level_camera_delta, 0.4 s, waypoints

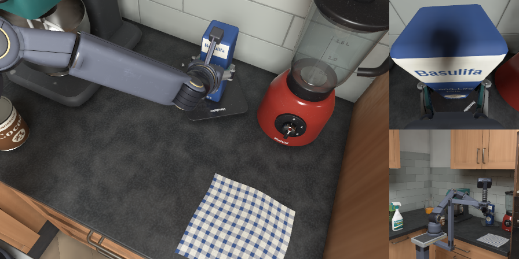R 88 530 536, 32 48 82, 93 0 -36, 67. Camera 1595, 6 84 54, 100 -7 0

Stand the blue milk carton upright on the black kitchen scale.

R500500500500500500529
